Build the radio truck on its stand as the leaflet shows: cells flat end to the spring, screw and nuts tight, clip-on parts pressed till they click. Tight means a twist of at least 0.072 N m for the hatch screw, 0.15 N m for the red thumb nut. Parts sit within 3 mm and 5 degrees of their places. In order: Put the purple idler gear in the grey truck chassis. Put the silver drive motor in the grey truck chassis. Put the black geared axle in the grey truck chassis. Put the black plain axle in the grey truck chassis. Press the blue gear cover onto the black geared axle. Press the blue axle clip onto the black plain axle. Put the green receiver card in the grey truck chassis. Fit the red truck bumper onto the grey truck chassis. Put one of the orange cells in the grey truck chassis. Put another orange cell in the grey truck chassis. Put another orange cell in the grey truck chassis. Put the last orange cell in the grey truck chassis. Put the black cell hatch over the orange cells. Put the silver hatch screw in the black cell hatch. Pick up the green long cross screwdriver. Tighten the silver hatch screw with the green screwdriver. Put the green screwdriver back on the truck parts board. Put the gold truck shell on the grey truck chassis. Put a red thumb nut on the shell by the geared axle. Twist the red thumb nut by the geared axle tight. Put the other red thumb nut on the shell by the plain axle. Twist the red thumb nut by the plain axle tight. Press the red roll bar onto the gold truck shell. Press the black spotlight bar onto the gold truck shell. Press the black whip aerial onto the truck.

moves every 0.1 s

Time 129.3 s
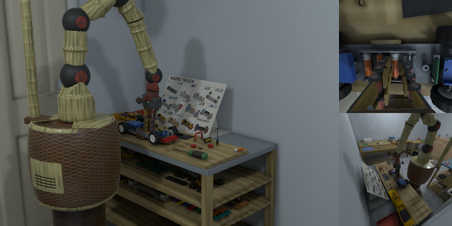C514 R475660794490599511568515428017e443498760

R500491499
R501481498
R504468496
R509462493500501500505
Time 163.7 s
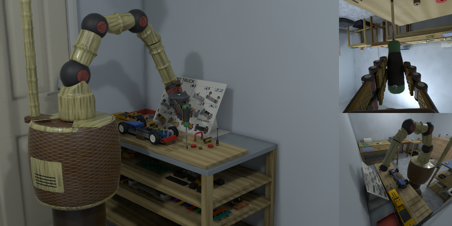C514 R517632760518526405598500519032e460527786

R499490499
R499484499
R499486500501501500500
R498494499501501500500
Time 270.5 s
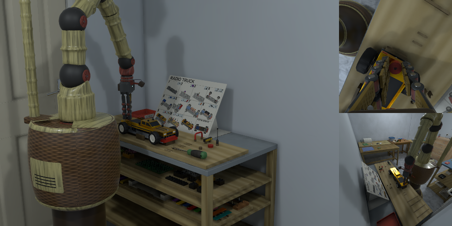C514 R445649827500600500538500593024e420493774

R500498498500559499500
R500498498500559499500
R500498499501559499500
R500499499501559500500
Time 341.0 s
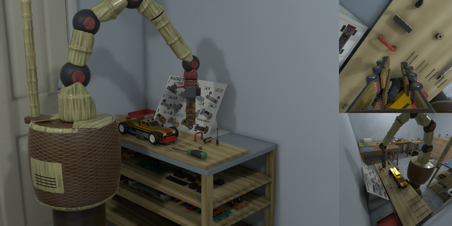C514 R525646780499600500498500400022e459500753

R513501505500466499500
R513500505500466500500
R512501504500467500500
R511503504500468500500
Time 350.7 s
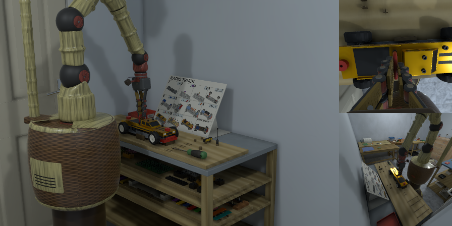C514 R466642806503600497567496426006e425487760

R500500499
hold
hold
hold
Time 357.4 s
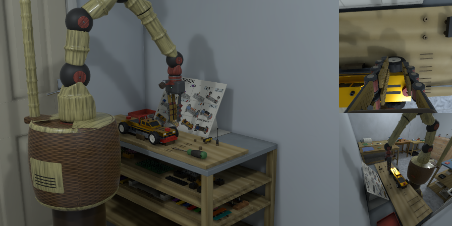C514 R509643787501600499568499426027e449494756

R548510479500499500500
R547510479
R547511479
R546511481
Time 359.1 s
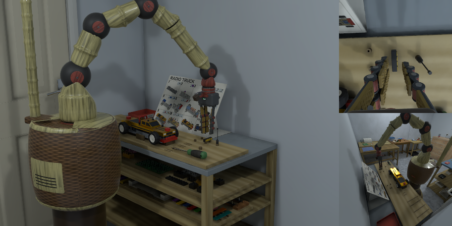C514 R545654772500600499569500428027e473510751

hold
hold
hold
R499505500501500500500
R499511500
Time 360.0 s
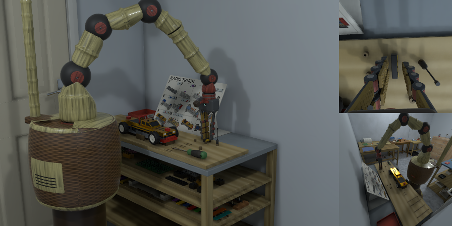C514 R545662773500600500569500428027e477515752

R499504499
hold
hold
R498498500500500500474
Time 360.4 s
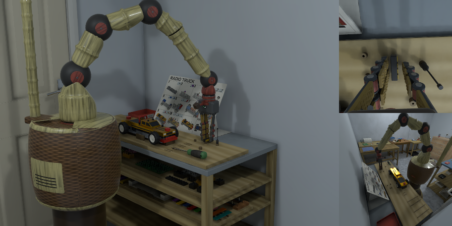C514 R545664773500600500569500428027e477516752

hold
hold
hold
hold
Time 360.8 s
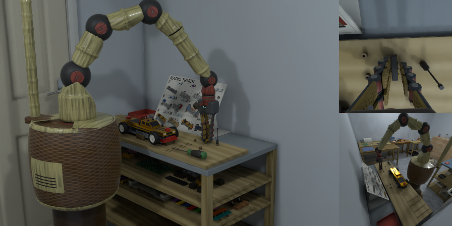C514 R545664773500600500569500428018e477516753

hold
hold
hold
hold
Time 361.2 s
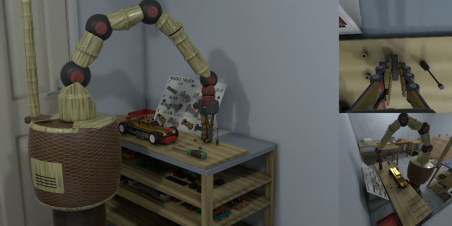C514 R545664773500600500569500428013e477516753

hold
hold
hold
hold
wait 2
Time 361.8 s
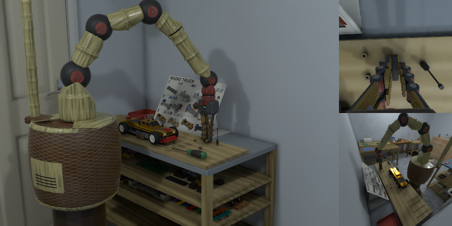C514 R545664773500600500569500428013e477516753

R499496499
R499489499
R496479500
R483472504
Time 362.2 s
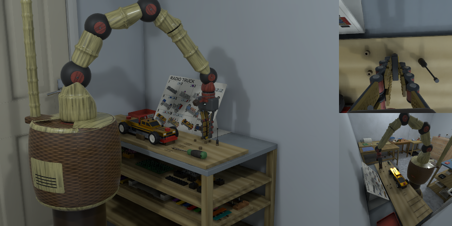C514 R544659773500600500569500428013e475513752

R467471510500501500500
R454475514
R448479516
R446482516
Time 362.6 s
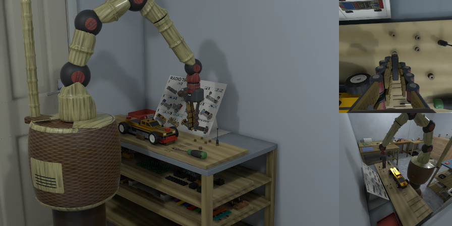C514 R528650778501600500568499427013e462502753

R446482516500501501500
R445483516
R445483516
R446483516
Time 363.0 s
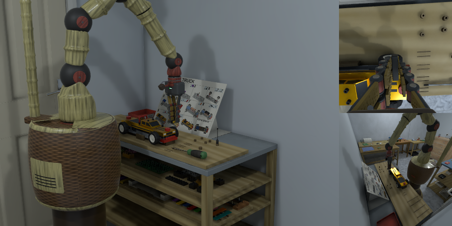C514 R504643786501600500568499426013e446493754

R446483516500501501500
R446483516
R448485515
R457490512
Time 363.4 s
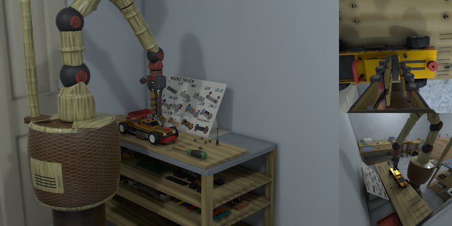C514 R482637792502600499567498426013e431486753

R468494509
R483498505
R495499501500501501500
R500499499
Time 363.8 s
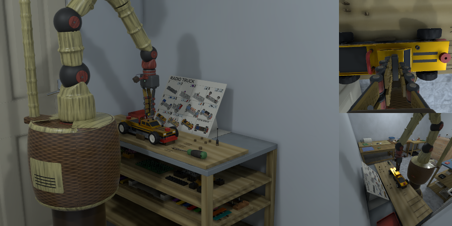C514 R476636794501600499567499426013e426484752

hold
hold
hold
R499505499
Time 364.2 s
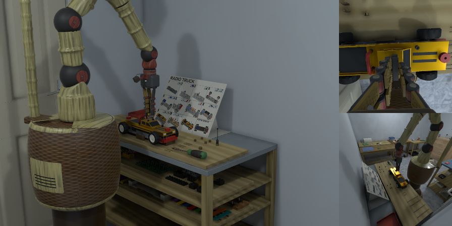C514 R476636794500600499566499425013e426484752

R499510498
R499512498
R500508499
hold
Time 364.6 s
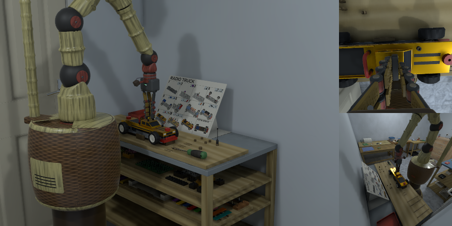C514 R476641794500600499566499425013e429486754

hold
hold
R500501500
R500503500
hold
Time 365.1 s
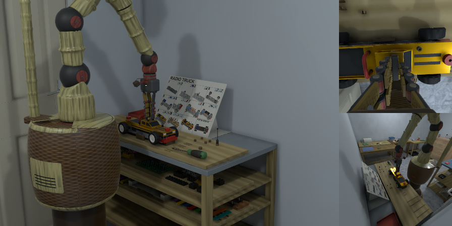C514 R476641794500600499566499425013e430487755

R499502499
hold
hold
hold
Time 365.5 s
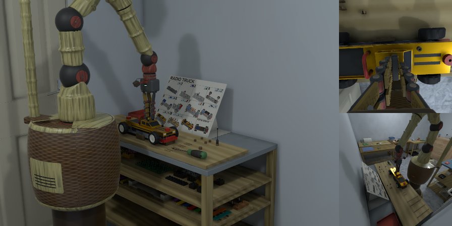C514 R476641794501600499566499425013e429487755

hold
R499506499
R499510499
R499511499
hold
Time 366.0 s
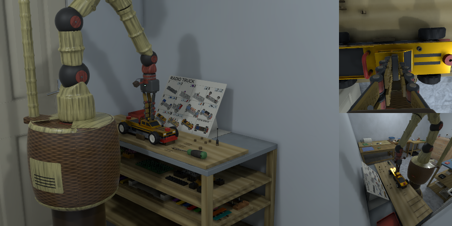C514 R476641794501600499566499425013e430487755

hold
hold
R500507499
R500504499
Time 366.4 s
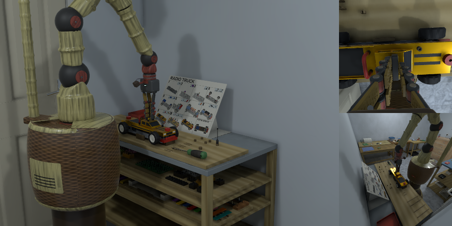C514 R476641794501600499566499425013e430487755

R500501499
R500498499
hold
hold
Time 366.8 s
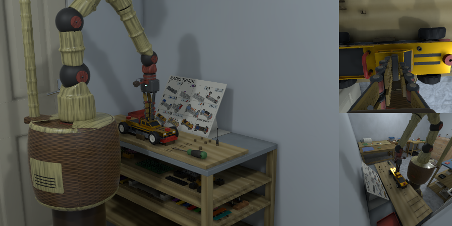C514 R476641794500600499566499425013e430487755

hold
R500499499
R500500499
R500501499
hold
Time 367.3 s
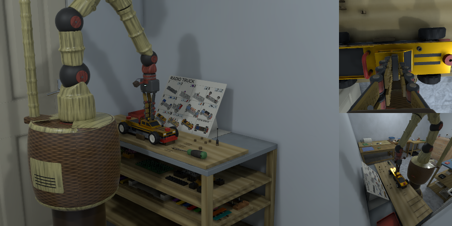C514 R476641794501600499566499425013e430487755

hold
R500501499500500500510
R500501499500500500507
hold
hold
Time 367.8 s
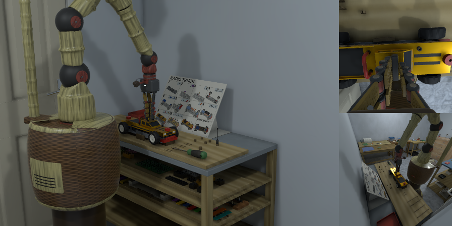C514 R476641794501600499566499425014e430487755

hold
hold
hold
hold
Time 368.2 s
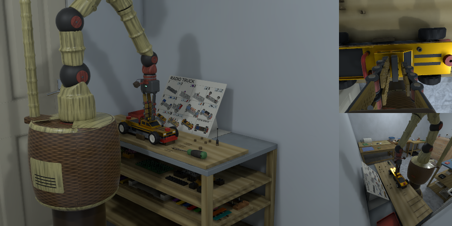C514 R476642794500600499566499425022e430487755

hold
hold
hold
hold
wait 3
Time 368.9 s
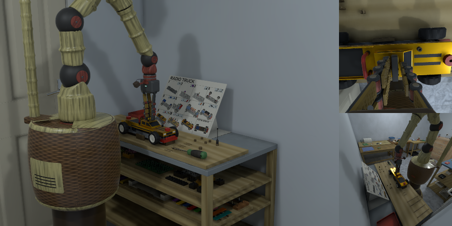C514 R476642794500600499566499425020e430487755

hold
hold
hold
hold
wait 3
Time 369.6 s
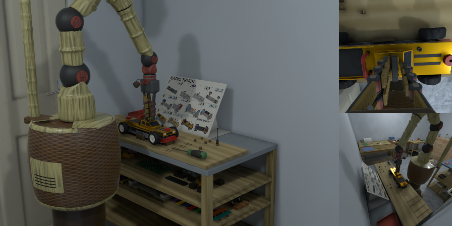C514 R476642794500600499566499425020e430487755

hold
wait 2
R499489500
R501480499
R513474494
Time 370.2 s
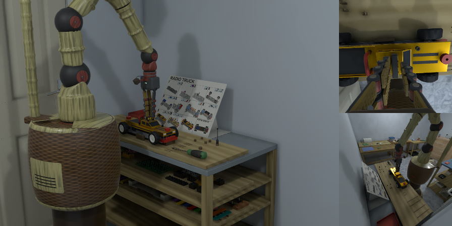C514 R477637794501600499566499425020e428485753

R526476488500500500504
R541483484
R549494481500499501500
R554500479
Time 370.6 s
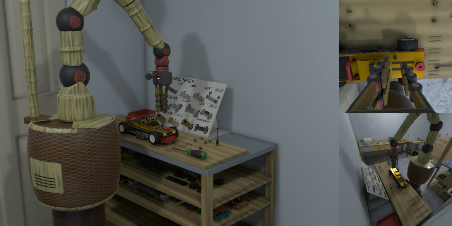C514 R494632787499600500567500426020e432485750

R554502478
R553502478
R552502478
R552502478500499498500
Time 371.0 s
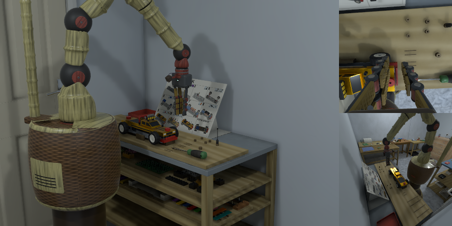C514 R514633779499600500567501426024e446490749

R552502479
R553502479499499499500
R553502479499499499500
R552506479
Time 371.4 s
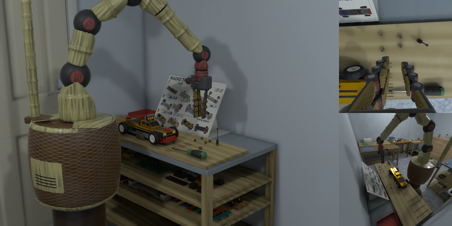C514 R539635769499600500568501427024e460497747

R549511480
R541523483
R532534488
R518537493
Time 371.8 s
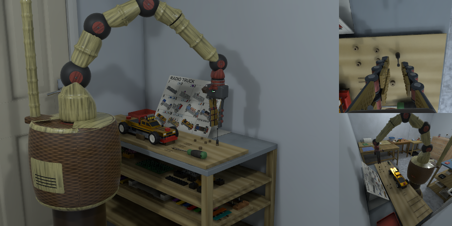C514 R555646763499600500568501427024e474508746

R507530497
R500516499
hold
hold
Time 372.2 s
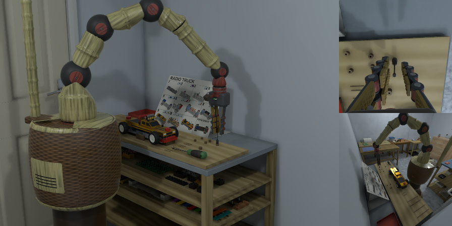C514 R556652763500600500568500427024e479513746

hold
hold
R499499500500499500500
hold
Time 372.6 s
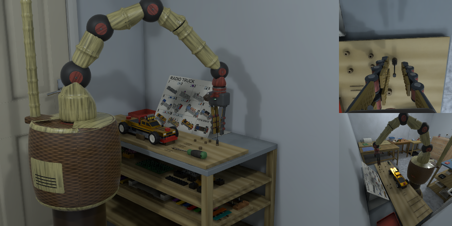C514 R556652763500600500569500428024e479513746

R498504500
R499512500
R499518501
R500517501
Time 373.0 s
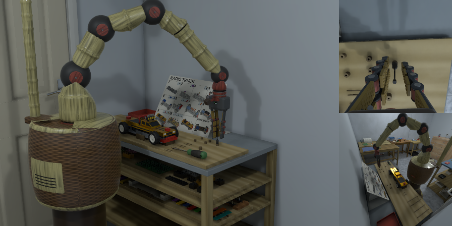C514 R557658763500600500569500428024e481516747

R498516500
R498514499
R498508499
R499502500
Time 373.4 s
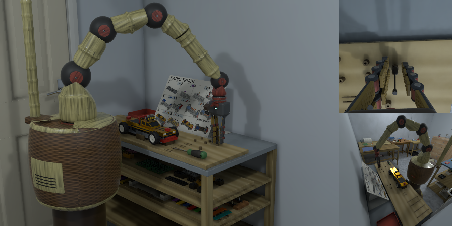C514 R556664763500600500569500428024e483520747

hold
R499498500500500499476
hold
hold
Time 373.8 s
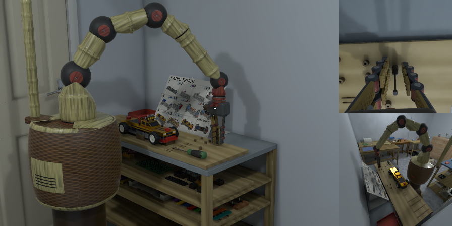C514 R556664763501600500569499428023e483520748

hold
hold
hold
hold
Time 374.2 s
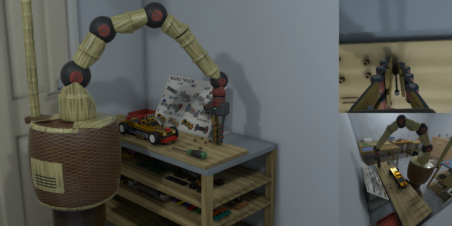C514 R556664763501600500569499428011e483520748

hold
hold
hold
hold
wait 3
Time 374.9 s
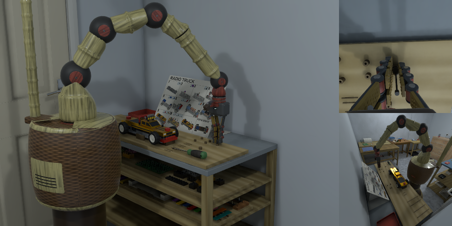C514 R556664763501600500569499428011e483520748

hold
hold
R499489499
R496480500
R484473505500501500500
